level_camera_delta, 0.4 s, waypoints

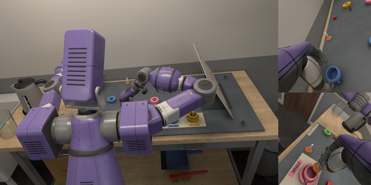R -145 736 854, -1 100 1, -100 -1 4, 0, tips 15 41 125, 24 53 126, 7 55 126, -10 41 62. L -381 777 1218, 0 100 0, -88 0 -47, 53, tips 15 -13 124, 24 -81 125, 6 -81 125, -10 -41 66. Base. Camera 855, -7 59 80, 99 12 0

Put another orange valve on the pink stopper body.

R513511496500500499500t500505498i499497499m500497499r500500500 L500500500500500500501t500500500i500500500m500501500r500500500 B500500500
